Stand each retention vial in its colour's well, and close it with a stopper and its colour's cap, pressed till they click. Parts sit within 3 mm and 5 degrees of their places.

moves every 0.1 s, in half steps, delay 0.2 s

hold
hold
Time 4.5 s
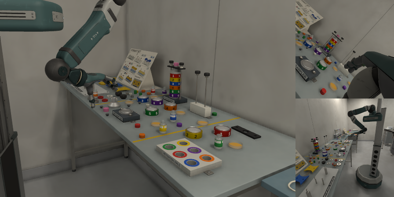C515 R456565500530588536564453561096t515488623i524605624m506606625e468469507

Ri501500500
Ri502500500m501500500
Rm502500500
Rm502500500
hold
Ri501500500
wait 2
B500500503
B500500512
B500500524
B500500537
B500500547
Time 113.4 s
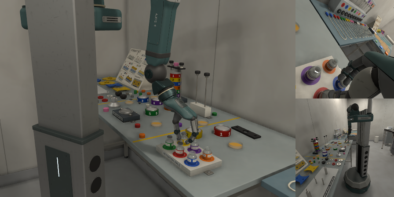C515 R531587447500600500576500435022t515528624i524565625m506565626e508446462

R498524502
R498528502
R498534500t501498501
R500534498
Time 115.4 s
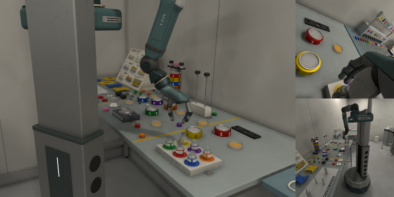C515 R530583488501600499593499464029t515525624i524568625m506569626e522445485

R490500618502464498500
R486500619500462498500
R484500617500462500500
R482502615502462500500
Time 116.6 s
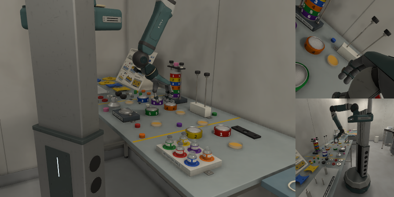C515 R517583558502600501589497545029t515525624i524568625m506569626e520449555

R451500606502462498500
R449500604502464498500
R445500604502466500500
R445500604502466500500
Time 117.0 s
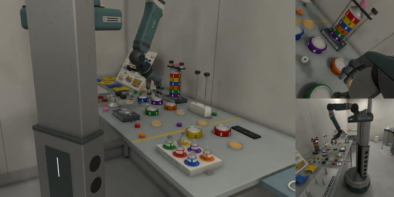C515 R508583577503600502576496565029t515525624i524568625m506569626e510448570

R445500604500468500500
R447504604500470500500
R447520600502472500500
R450538588502476500500
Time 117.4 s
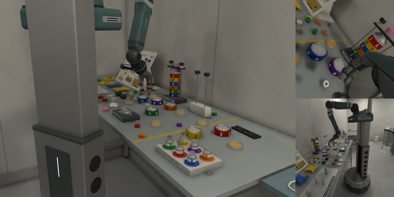C515 R498583598502600503559496581029t515525624i524568625m506569626e496446584

R465550561502484500500
R481550532500492500500
R493534511
hold
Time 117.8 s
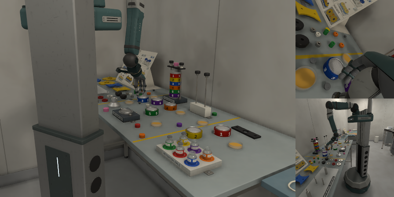C515 R490591613502600504547496588029t515525624i524568625m506569626e484451593

hold
R498500500
hold
hold
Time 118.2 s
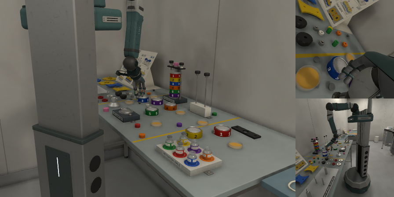C515 R489594614502600504546496589029t515525624i524568625m506569626e483455593

R501500510510498495500t500488500i500513500m500512499
R500500522523498488500t500486500i500514500m500514499
R501500530527498486500m500511500
R503500532529498486500
R503500532529496486500
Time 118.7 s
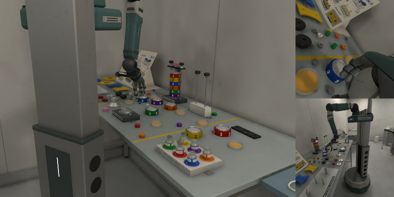C515 R489594616506599511545488589047t515516624i524578626m506578625e482458594

R502500528529496485500i500501500
R500500528527496486500
R500504526525498488500
R501520516517498493500
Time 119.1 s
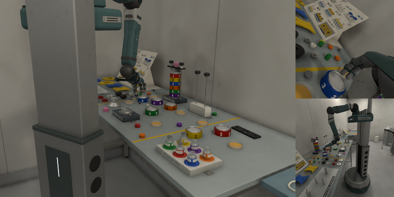C515 R490594624516593533540463584057t515511624i524583625m506583626e480469594

R501534506
R504532498502500500500
R505522492500502500500
R507510487500502500500
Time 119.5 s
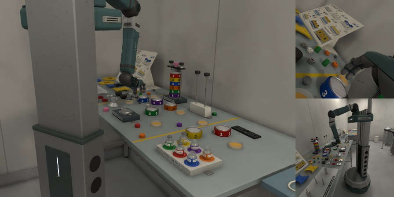C515 R491598628520589542537454580057t515511624i524583625m506583626e478478592

R509504485500504500500
R512500483500504500500
R510500483500504500500
R510500483500504500500
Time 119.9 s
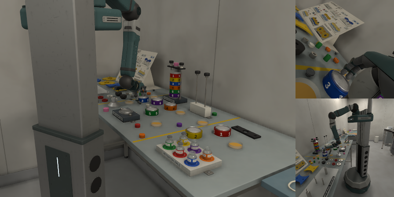C515 R492600625520589542539454579057t515511624i524583625m506583626e480480591

R509498485500504500500
R507488493
R502478498
R500474502
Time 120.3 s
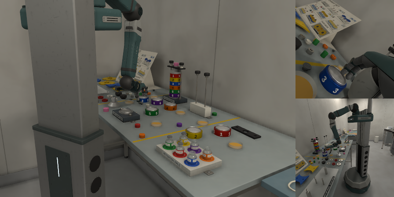C515 R494600622521589541541454578057t515511624i524583625m506583626e481480590

R500476500498500502500t500507500i500494500m500494500
R499484490490500505500t500513500i500488500m500488500
R498492478479502510500t500512500i500488500m500488500
R496496472473502514500t500502500i500499500m500499499
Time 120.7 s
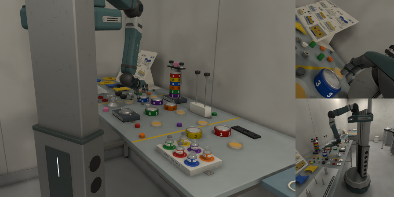C515 R494596622521589541542454579054t515512624i524582625m506581626e482475591

R496496472473504516500t500506499i499498499m500497499
R496498472473504516500t500502500i500497500m500497500
R496498472473504516500
R498496472473502516500i500499500m500499500
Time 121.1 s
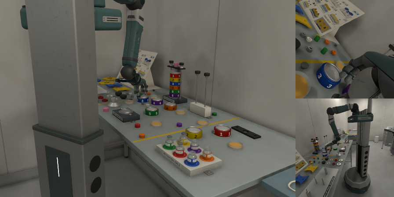C515 R493595615512597523547474584034t515523624i524572625m506572625e485463592

R498496474475502514500t500506499i499497499m500497499
R499498484485502509500t500501500i500499500m500499500
R499500494494500503500t500504500i500497500m500497500
R500500498t500498501i500501501m500501501
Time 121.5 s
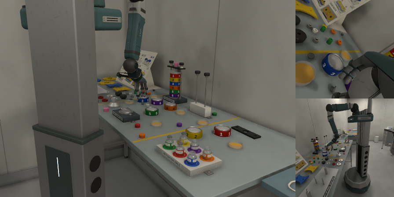C515 R492594609503600505550494586027t515527624i523568625m506568625e486456591

Ri500501500
R502500502502500498500
R501500514513498493500
R500502526525496486500
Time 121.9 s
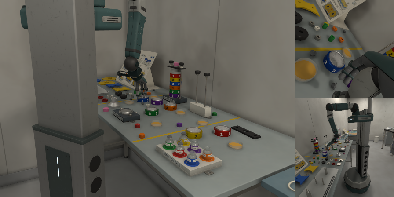C515 R492594609502600504550496587027t515526624i524568625m506568626e486456591

R499502532534496483500
R499502532536496481500
R499502532536496481500
R499504532536496481500
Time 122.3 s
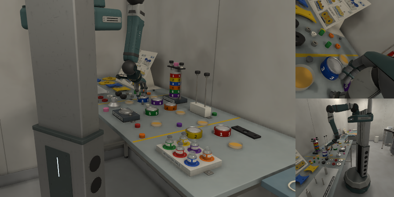C515 R492594614510598518547479586028t515525625i524569625m506568626e485462592

R499504534536496481500
R499506530532496483500
R500520518521498490500
R499532508
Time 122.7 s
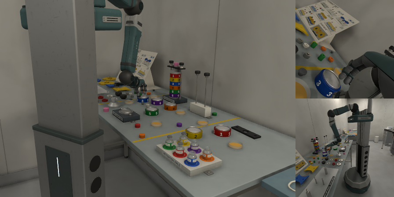C515 R493595623523586545539450577028t515525625i524569625m506568626e481478591

R501526508
R505512514
R506504519
R506498519
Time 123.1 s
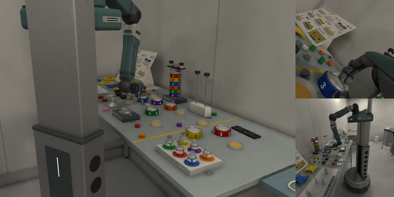C515 R493599625525583550537444574028t515525625i524569625m506568626e479484589

R505486510500500500500
R502478498498500500500i500496500m500496499
R507482485492504503500t501509499i500499500m500498499
R517492471485506509500t501512498i500498500m500497499
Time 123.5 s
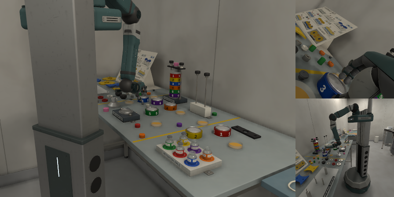C515 R494598627525583550537444574034t514519625i524569625m506568626e479483590

R523500462479510512500t501510498i500498499m500497499
R524502458477510512500t500507498i500497499m500496499
R522502460477510512500t499498500i500501500m500501500
R519504466481508510500t499500500i500499500m501500500
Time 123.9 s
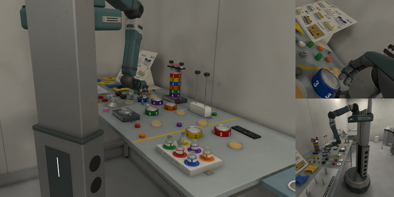C515 R496597622522588541543453577020t516530624i524566625m506565625e483476590

R512512479487506507500t500497501i500502501m500501501
R505520490t500502500i500499500m500498500
R500518500t501506499i500498500m500497500
R494510503500498500500t500500501i500500501m500500501
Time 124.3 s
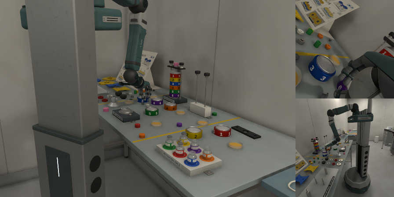C515 R500599615517594528550467580019t515531623i524566625m506564625e488472589

R487502509500496500500t500496501i500500501m500502501
R483500511500494500500
R481500512500494500500
R481496510500494500500t500495501i500504500m500505500
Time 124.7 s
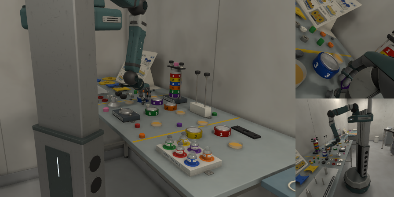C515 R498601615517595528549468581019t515531624i524565626m506564625e486473589

R486484503494496503500
R490474495487498507500t500496500
R491474489481500512500
R489480483475500514500
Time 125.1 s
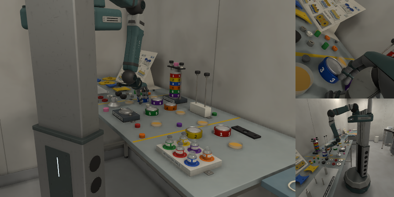C515 R495599617515595527546469583026t515526625i524568626m506568625e485471591

R488486481473500516500
R489488483475500514500
R493492489483500511500
hold
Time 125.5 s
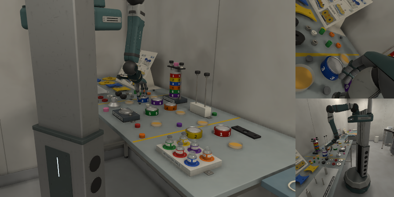C515 R493595613506599511548487587030t515525624i524569626m506569626e485460592

hold
hold
R512524501502502498500t500503499i500497499m500499499
R520546504504504496500t500507499i500495499m500497499
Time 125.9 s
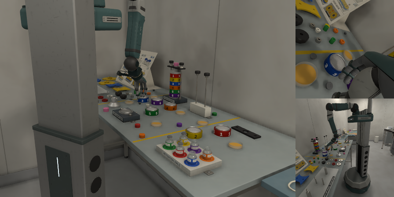C515 R491594612502600504549496587030t515524624i524569626m506569626e485455592

R516552501t500502500i500498500m500499500
R506540503t500504500i500498500m500498500
R494522505502498500500t501507499i499497499m500496499
R485506509502496500500t500499500i500499500m500499500
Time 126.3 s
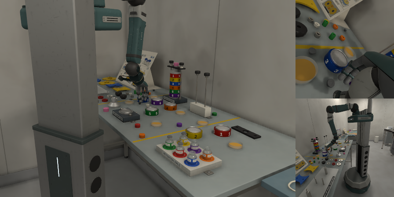C515 R494602612503600506550493586023t515529624i524566625m506567625e486465591

R481500508500494500500t500502500i500498500m500498500
R481500508500494500500t500498501i500501501m500501501
R488500505500496500500t500504500i500499500m500498500
R494500501t500498500i500501500m500500501
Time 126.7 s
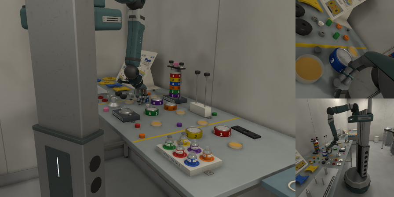C515 R492604614503600506548493587019t515531624i524564625m506565625e484466592

hold
Rt500503500i500495500m500495500
Rt500503500i500495500
Ri500495500m500494500
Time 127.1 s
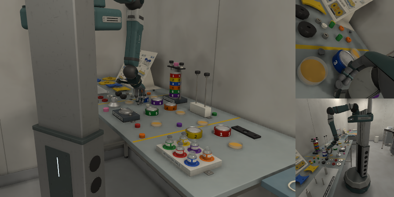C515 R490604614503600506547493588019t515530624i524564625m506565626e483466592

Rt500498500i500500499m500495500
Rm500495500
Ri500501500m500494500
Rm500495500
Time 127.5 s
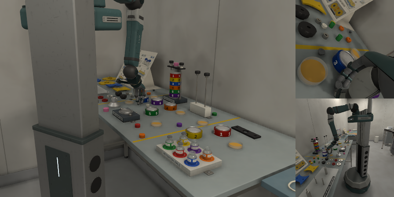C515 R490604614503600506547493588013t515531624i524561626m506558626e483466592

Rt500503500i500499500m500499499
Rt501508499i499496499m500498498
Rt500504500i500494500m500498500
Rt500501500i500499500m500500501
